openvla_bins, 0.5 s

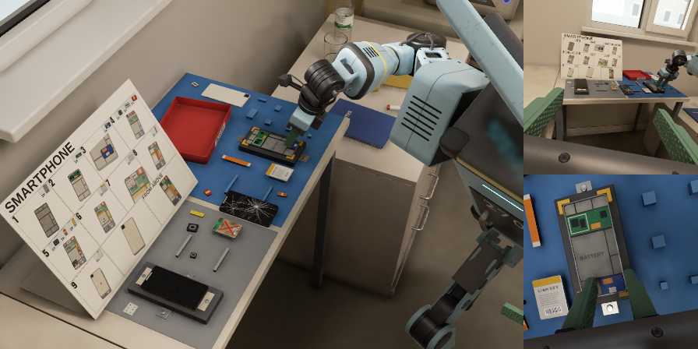R 77 -93 1555, -31 57 76, 42 -64 65, 34. L 346 241 929, -77 -40 50, 64 -48 60, 110. Base. Camera 1081, -1 -71 -71

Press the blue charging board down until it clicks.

128 128 128 128 128 128 0 128 128 128 128 128 128 255 128 128 128
